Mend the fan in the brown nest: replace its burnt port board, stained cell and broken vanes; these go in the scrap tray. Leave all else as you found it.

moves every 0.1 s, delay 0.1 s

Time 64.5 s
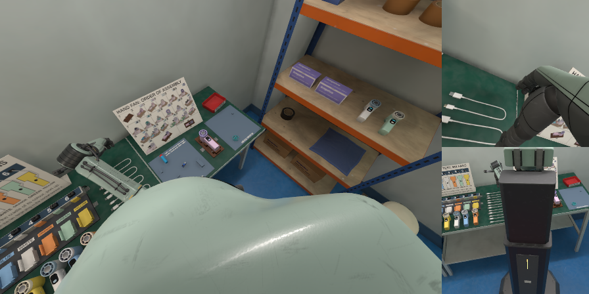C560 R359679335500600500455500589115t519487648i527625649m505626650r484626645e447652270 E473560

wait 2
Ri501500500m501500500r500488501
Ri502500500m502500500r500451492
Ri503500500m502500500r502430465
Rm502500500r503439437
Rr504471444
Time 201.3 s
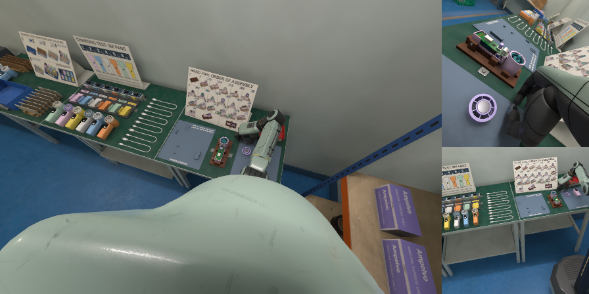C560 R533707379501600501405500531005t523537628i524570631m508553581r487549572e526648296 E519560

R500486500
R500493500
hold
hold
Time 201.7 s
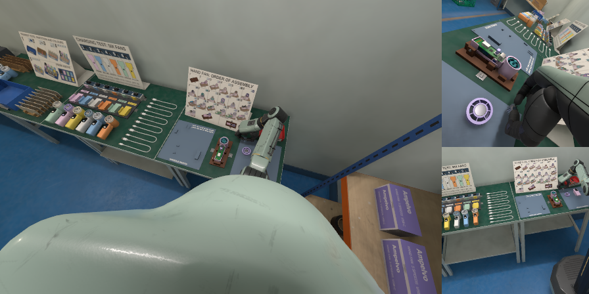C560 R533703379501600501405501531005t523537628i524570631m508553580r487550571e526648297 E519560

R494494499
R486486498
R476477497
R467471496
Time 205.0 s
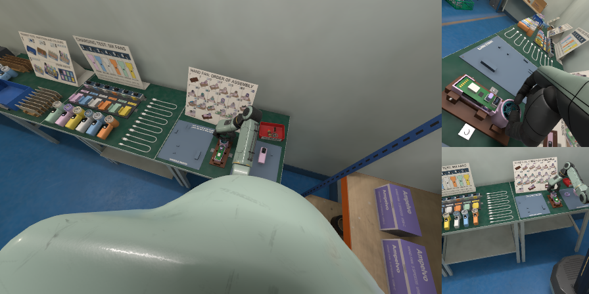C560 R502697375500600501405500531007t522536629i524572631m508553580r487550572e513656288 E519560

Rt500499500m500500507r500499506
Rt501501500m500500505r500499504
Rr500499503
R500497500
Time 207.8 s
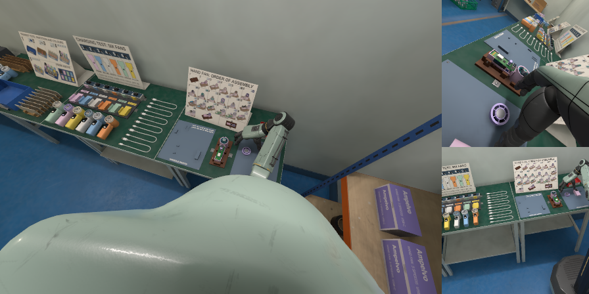C560 R536697366500600500405500531114t520488648i530624650m508619650r487548580e525654287 E519560

hold
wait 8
Rt499507501i500497500m500496500
Rt499511501i500494500m500493500
Rt500513501i500491500m500490500
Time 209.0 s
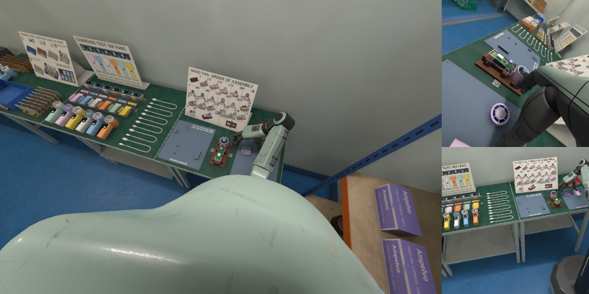C560 R536697366500600500405500531115t520489648i530624650m509624649r487548580e525654287 E519560

Rt500512500i500491500m500489500
Rt500511500i500490500m500489500
Rt500511500i500490500m500489500
Ri500489500m500489500
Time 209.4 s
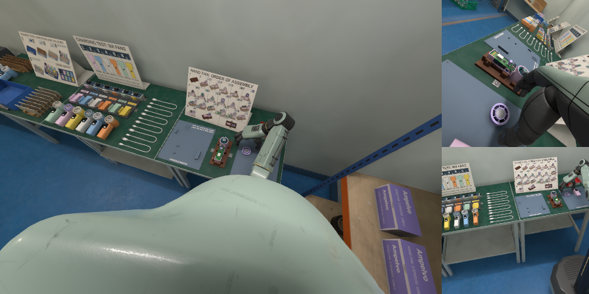C560 R536697366500600500405500531088t520505649i530612650m508611649r487548580e525654287 E519560

Rt500506500i500489500m500489500
Rt500504500i500494500m500495500
Ri500495500m500495500
Rt500499500i500499500m500500501
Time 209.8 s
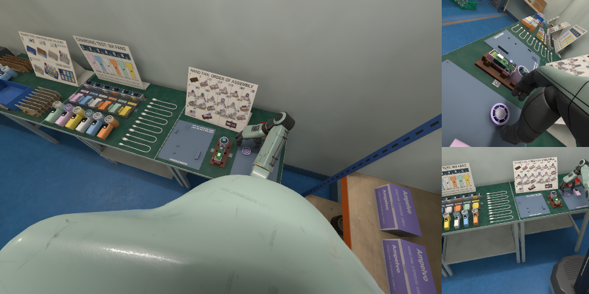C560 R536697366500600500405500531066t520513649i530599650m508599649r487548580e525654287 E519560

Rt500504500i500497500m500497500r500500499
Rt500501500m500499500r500501500
Rt500502500r500501500
R500503498r500500501
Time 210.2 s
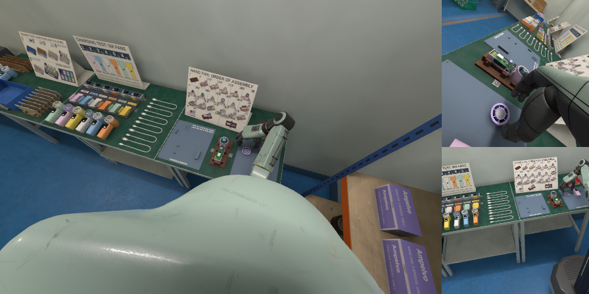C560 R536697366500600500405500531061t520516649i530596650m508596650r487549579e525654287 E519560

R499510495
R498516493
R498519494
R499518496
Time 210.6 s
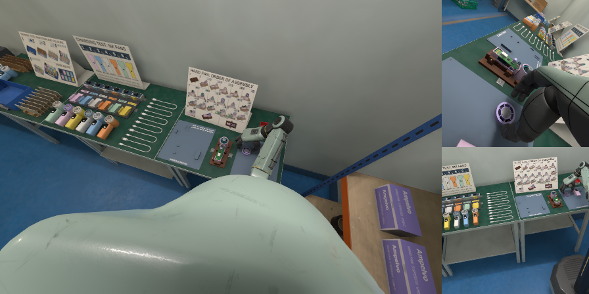C560 R535703364500600500405500531061t520516649i530596650m508596650r487548580e524655285 E519560

R499514499
R500508500
hold
R500500500500500500500
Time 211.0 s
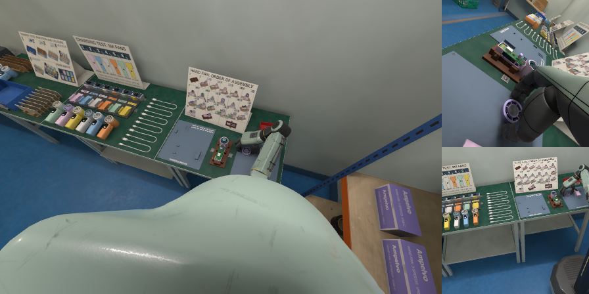C560 R535708363500600500405500531061t520516649i530596650m508596650r487548580e524656284 E519560

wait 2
Rt500503500i500497500m500497500
Rt500505500i500495500m500495500
hold
Rt500504500i500495500m500495500
Rt500504500i500496500m500495500
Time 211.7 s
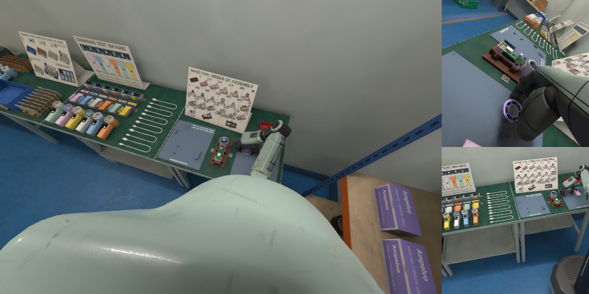C560 R535708363500600500405500531053t520520649i530592650m508592650r487548580e524656284 E519560

Ri500496500
Rt500504500i500496500m500495500
Rt500499500i500496500m500499500
Rt500502500i501500500
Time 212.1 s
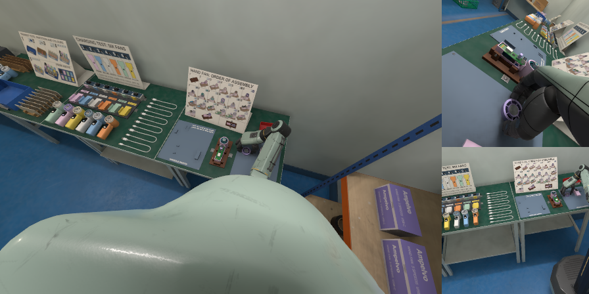C560 R535708363500600500405500531046t520523649i530587650m508587650r487548580e524656284 E519560

Rt500509498i500498499m500497499r500500498
Rt501517497i499495499m500494498r500500496
Rt501518497i499492499m499492498
R500499500t501517497i499491499m499490498r500500496
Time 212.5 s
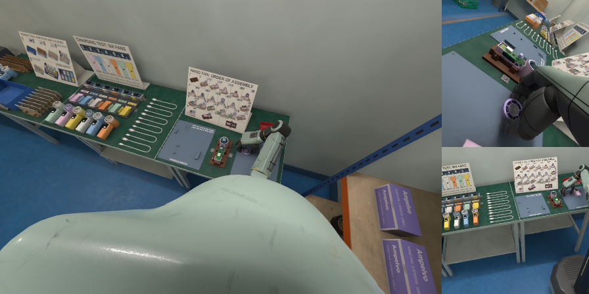C560 R535708363500600500405500531043t520525648i531587650m508587650r487549577e524656284 E519560

R500497500t501517497r500500497
R500494500i499491498m500490497r500500497
R500492500r500500497
R500490500
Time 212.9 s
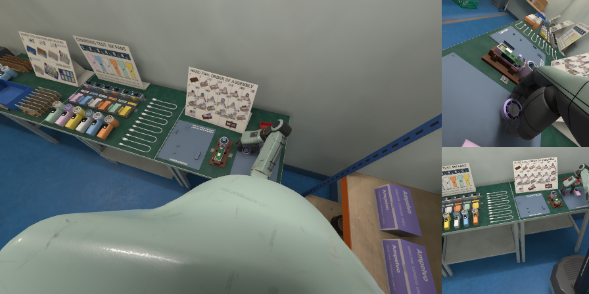C560 R535706363500600500405500531042t520525649i531586650m508586650r487549573e524656284 E519560

R500486500r500501497
R500485500
Rm500492498r500501497
R500498500
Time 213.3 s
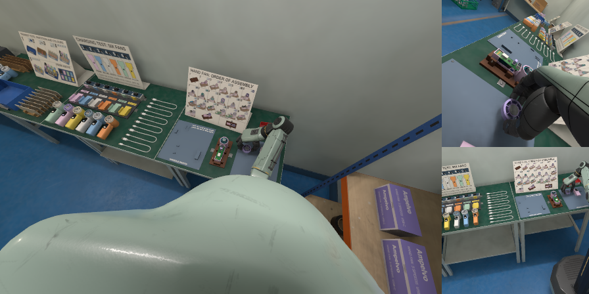C560 R535700363500600500405500531042t520525649i531586650m508586650r487549570e524655284 E519560

Rr500501498
hold
R498498500
R493494502r500501499
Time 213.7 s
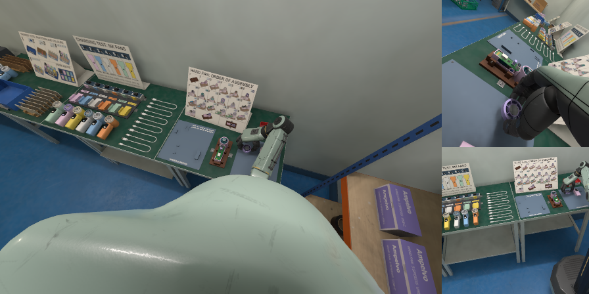C560 R535700363500600500405500531042t520525649i531586650m508586650r487550568e524655284 E519560

R487488504
R480480507
R472475509500499501500
R466476511
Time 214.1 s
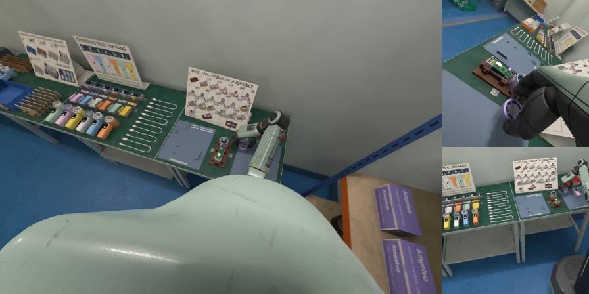C560 R528693365500600500405500531042t520525649i531586650m508586650r487551567e522655285 E519560

R463482513
R461490513
R463496512501500501500
R470500510
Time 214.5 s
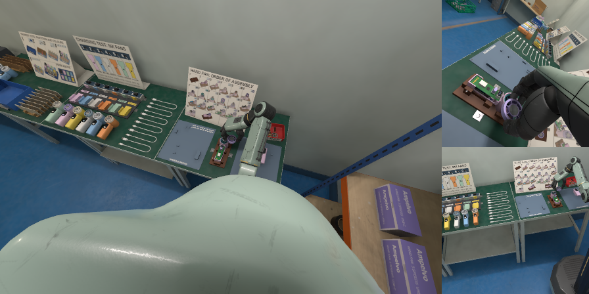C560 R511687371500600500405500530042t520525649i531586650m508586650r487551567e517655288 E519560

R480505506
R489509503
R495509502
R498506501
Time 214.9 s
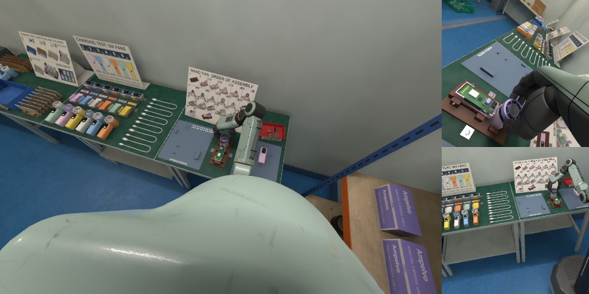C560 R503689374499600500405499530042t520525649i531586650m508586650r487551567e513655289 E519560

hold
hold
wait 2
R501501500501501500500
R501502500
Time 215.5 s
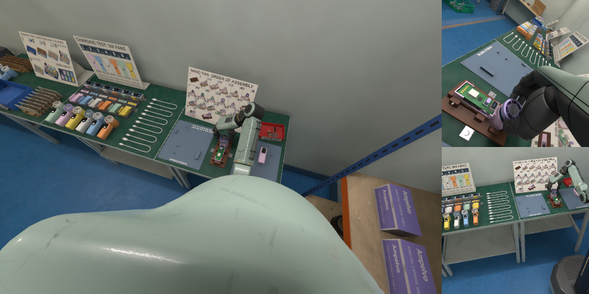C560 R503690374499600501405499530042t520525649i531586650m508586650r487551567e513655289 E519560

R500503499
R500505499500500499500
R500507500
R500507500
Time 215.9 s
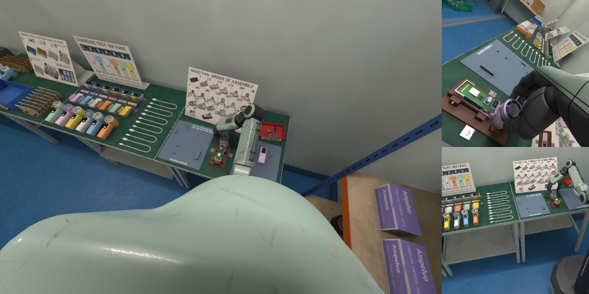C560 R503692374500600502405499531042t520525649i531586650m508586650r487551567e513656288 E519560

hold
hold
hold
R500503500t503522495i499490498m500489497
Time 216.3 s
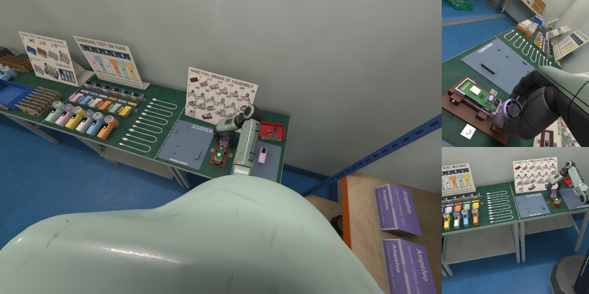C560 R503693374500600502405499531042t519525649i531586650m508586650r487551567e513656287 E519560

R500506500t504533490i498484496m500484494r500500501
R500507500t504535490i498483496m500483494
R500509500t504536489i498482496m500483494
R500511500
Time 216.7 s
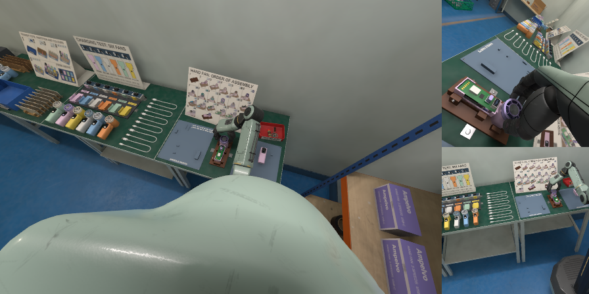C560 R503694374500600502405499531041t520525648i531586649m508586649r487551568e513656288 E519560

R500513499
hold
hold
R500508499
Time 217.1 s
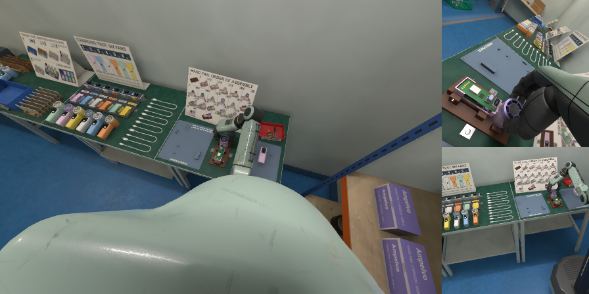C560 R503694375499600503405499531041t520525648i531585649m509585649r487551568e513656288 E519560

R500504499
R500502499
R501500499
R501499499
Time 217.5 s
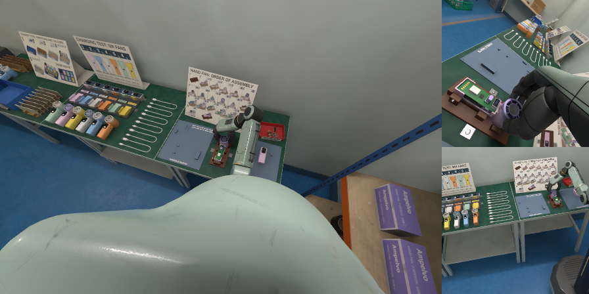C560 R503693374500600502405499531041t520525649i531585650m509585649r487551568e513656287 E519560

R500499500
R500499500
hold
R500499500
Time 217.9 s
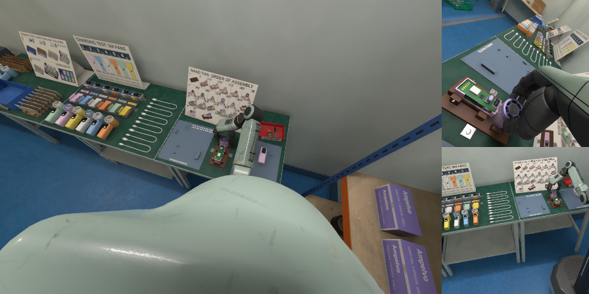C560 R503693374500600502405499531041t520525649i531586650m509586649r487551568e513656287 E519560

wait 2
R500498500
R500496500
R500496500
hold
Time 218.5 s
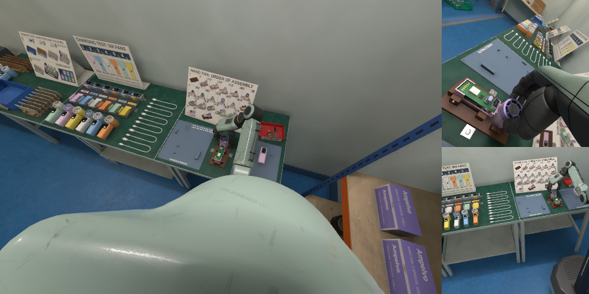C560 R503692374500600502405499531041t520525649i531586650m509586649r487551568e513656287 E519560

hold
hold
R500501500499500500500
hold
R500501501498500500500
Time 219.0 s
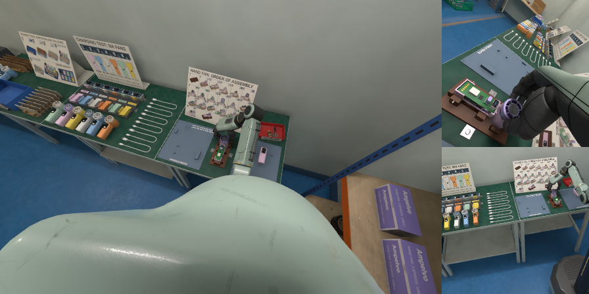C560 R503692374500600501405500531041t520525649i531586650m509586649r487551568e513656288 E519560

hold
R500501500498500500500
R500501500
R500501501499500500500
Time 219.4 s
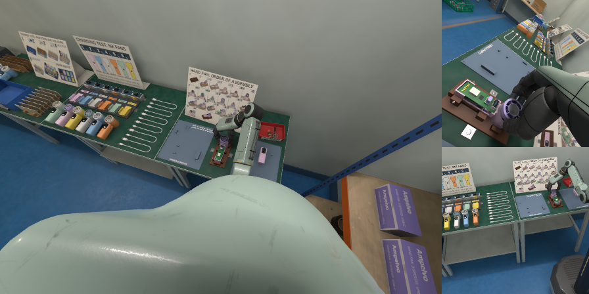C560 R503692374500600498405500531041t520525649i531586650m509586649r487551568e513655289 E519560

R500502500499500500500
R500505500
R500506500
R500507499
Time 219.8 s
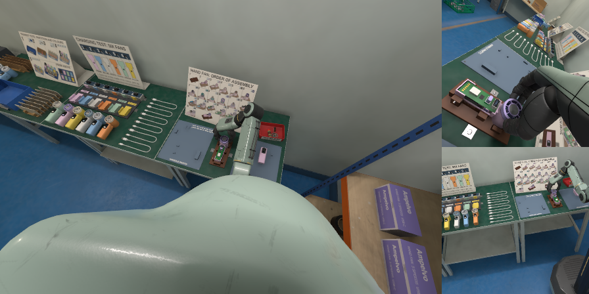C560 R503693374500600497405501531041t520525649i531586650m509586649r487551568e513655290 E519560

R500510499
R500512500
R500514500
R500514499
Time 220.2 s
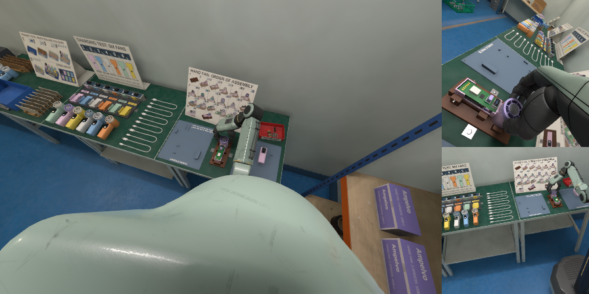C560 R503694375500600498405500531041t521525648i531585650m509585649r487551568e513655290 E519560

hold
hold
R500509499
R500504499
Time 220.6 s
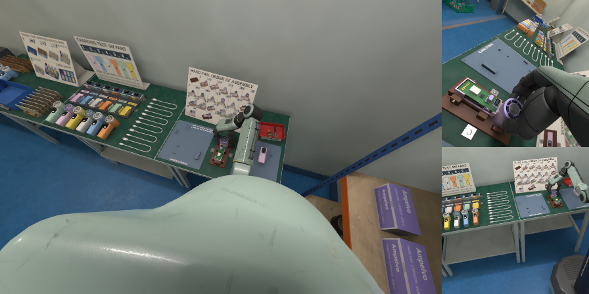C560 R503695375499600498405500531041t521525649i531585649m509585648r487551568e513655290 E519560

R500501499
R501499499
R501497499
R500497500
hold
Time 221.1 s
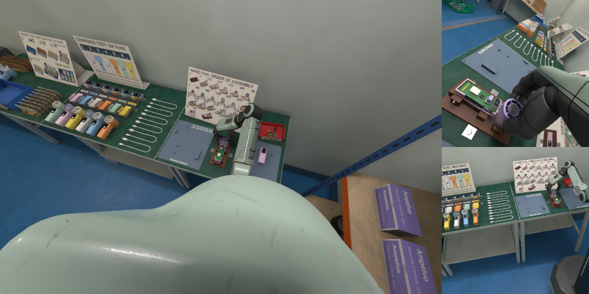C560 R503694374500600497405500531041t521525649i531585650m509585649r487551568e513655289 E519560

hold
Rt501519496i499491498m499491498
Rt500499500i500499500m500499500
Ri500501500m500501500
hold
Rt500500499i500501500m500501500
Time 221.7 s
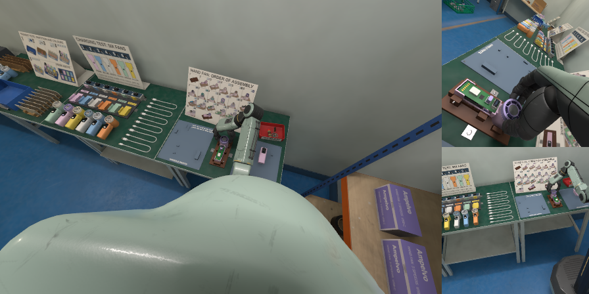C560 R503694374500600497405501531045t521523649i531586650m508587649r487551568e513655289 E519560

Ri500501500
Rt500496500i500505500m500504500
Rt499492500i499509500m500509500r500498505
R500500499m500510500r500497508
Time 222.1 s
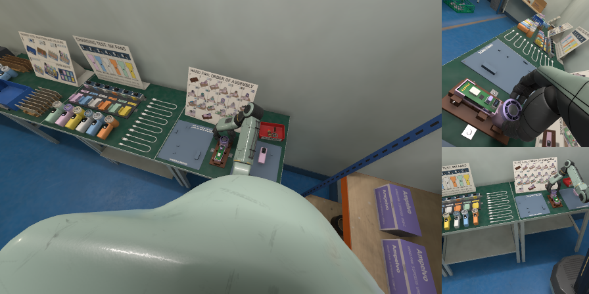C560 R503693374500600497405501531050t521521648i531590650m508590649r487551568e513655290 E519560

Rt499496500i500504500m500505500r500497508
Rt499500500m499500500r500499506
Rm500498500r500500504
R500497500m500499500
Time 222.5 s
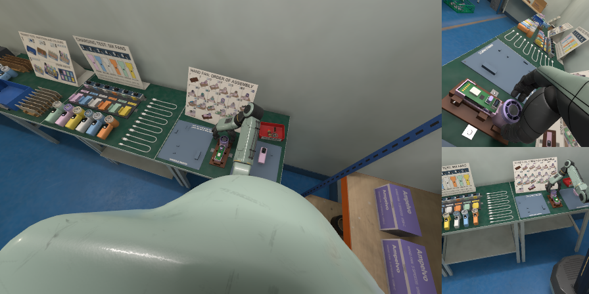C560 R503693374500600497405501531062t520516648i531596650m508596650r487548577e513655290 E519560

R500490500
R503486499r500500501
R507487498
R515490496500500499500
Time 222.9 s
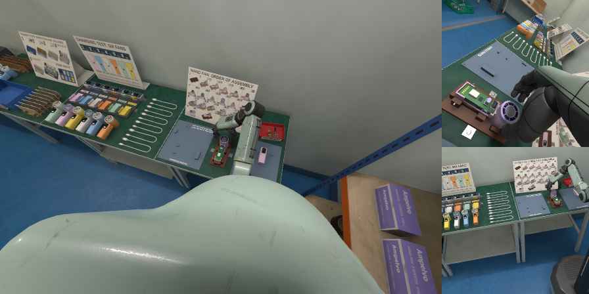C560 R504689373500600497405501531061t519516648i531596650m508596650r487548579e514654290 E519560

R526494492501500499500
R536498489502499500500
R544500487503499500500
R547501485503500499500
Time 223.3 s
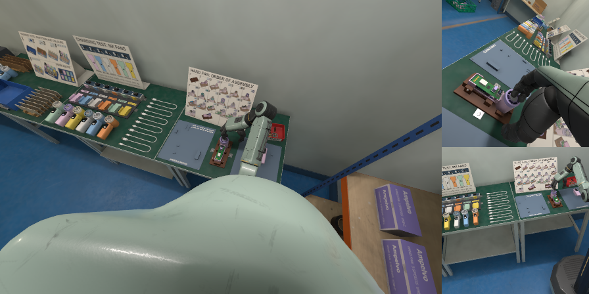C560 R517687370500600500405500531061t519516648i531596650m508596650r487548580e518654289 E519560

R548504485503500499500
R548508485503500499500
R548512485503500498500
R546515486502499498500
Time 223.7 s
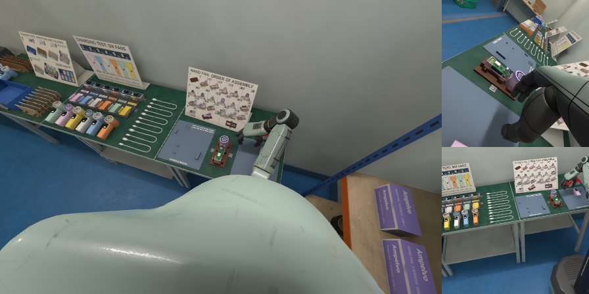C560 R538689363501600506405499531061t519516648i531596650m508596650r487548580e525655285 E519560

R543517487502499498500
R536516489502500499500
R526511492502500499500
R515506496
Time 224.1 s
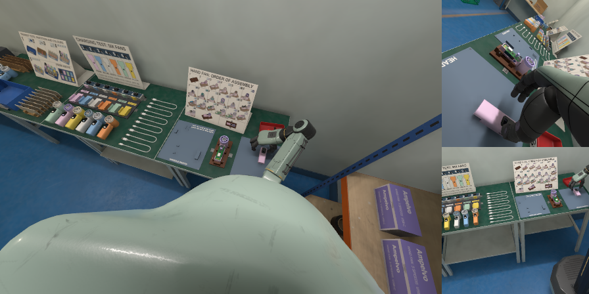C560 R556696358502600509405499530061t519516648i531596650m508596650r487548580e532654283 E519560

hold
R500500500
hold
hold
